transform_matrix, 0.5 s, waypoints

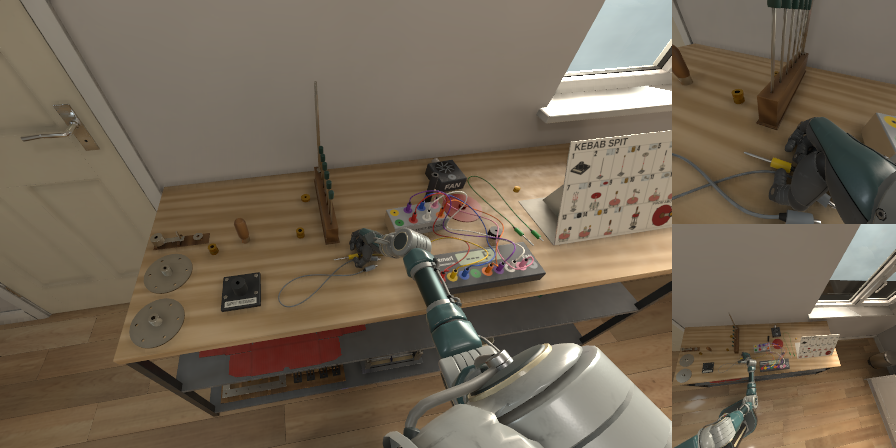R 543 -348 -3, 17 48 -86, 94 -33 0, 15, tips 18 25 106, 17 68 108, 6 44 74, -10 40 66, -21 39 60. Base. Camera 118 -44 740, 57 -33 -76, -51 -86 0
matrix: 0.285 0.943 0.173 0.543 0.811 -0.333 0.481 -0.348 0.512 0.003 -0.859 -0.003; gripper: 0.015; thumb: 0.018 0.025 0.106; index: 0.017 0.068 0.108; middle: 0.006 0.044 0.074; ring: -0.010 0.040 0.066; little: -0.021 0.039 0.060
base: 0.000 0.000 0.000

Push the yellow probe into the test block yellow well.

matrix: 0.285 0.943 0.171 0.544 0.811 -0.333 0.481 -0.347 0.511 0.002 -0.860 -0.001; gripper: 0.016; thumb: 0.017 0.026 0.107
